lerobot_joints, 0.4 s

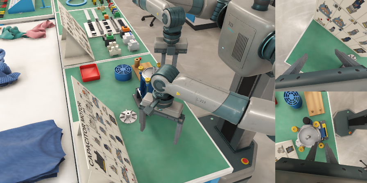R joints 104 11 -85 104 105 -94 -155, 495 47 1023, 0 -1 -100, -93 36 0, 32. L joints 97 47 -91 97 95 -93 -85, 631 292 949, 1 0 -100, 71 -71 1, 122. Torso joints 635. Base. Camera 878 769 1621, -24 -71 -66, -95 32 0
{"right_j1.pos": 103.8, "right_j2.pos": 11.1, "right_j3.pos": -85.4, "right_j4.pos": 104.4, "right_j5.pos": 104.9, "right_j6.pos": -93.8, "right_j7.pos": -154.7, "right_grip.pos": 25, "left_j1.pos": 96.8, "left_j2.pos": 46.8, "left_j3.pos": -90.8, "left_j4.pos": 97.0, "left_j5.pos": 94.8, "left_j6.pos": -93.0, "left_j7.pos": -84.8, "left_grip.pos": 95, "t1.pos": 635.3, "forward.pos": 0.0, "left.pos": 0.0, "turn_left.pos": 0.0}

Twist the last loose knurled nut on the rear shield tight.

{"right_j1.pos": 106.1, "right_j2.pos": 11.4, "right_j3.pos": -88.1, "right_j4.pos": 104.5, "right_j5.pos": 106.5, "right_j6.pos": -90.8, "right_j7.pos": -120.0, "right_grip.pos": 15, "left_j1.pos": 96.8, "left_j2.pos": 46.8, "left_j3.pos": -90.8, "left_j4.pos": 97.0, "left_j5.pos": 94.8, "left_j6.pos": -93.1, "left_j7.pos": -84.8, "left_grip.pos": 95, "t1.pos": 635.0, "forward.pos": -0.1, "left.pos": 0.2, "turn_left.pos": 0.0}
